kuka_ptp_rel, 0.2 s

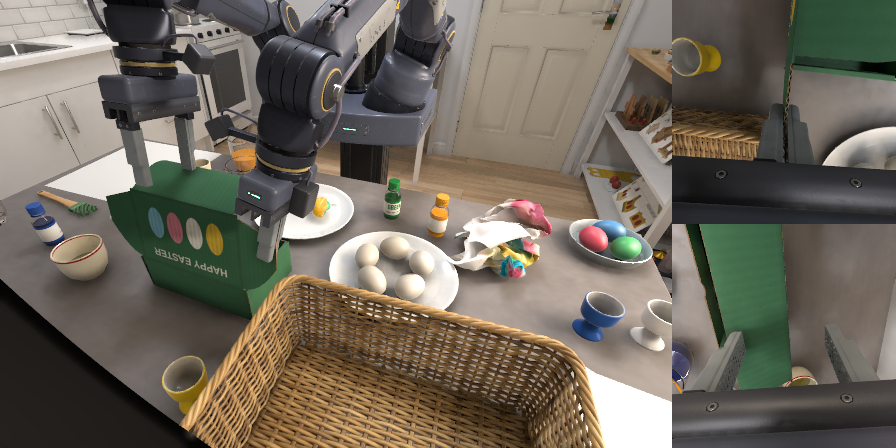R joints -6 70 44 40 -64 82 -55, 676 -32 235, 17 0 -99, 99 1 17, 70. L joints -5 65 -5 48 -4 58 -87, 694 131 152, 17 -21 -96, -99 -1 -17, 1. Torso joints 544. Base. Camera 988 353 454, -75 -31 -59, -38 93 -1

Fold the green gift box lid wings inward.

R: PTP_REL {A1 1.14, A2 0.29, A3 -0.61, A4 2.95, A5 -0.19, A6 -2.33, A7 1.58}
L: GRIP(2.6)
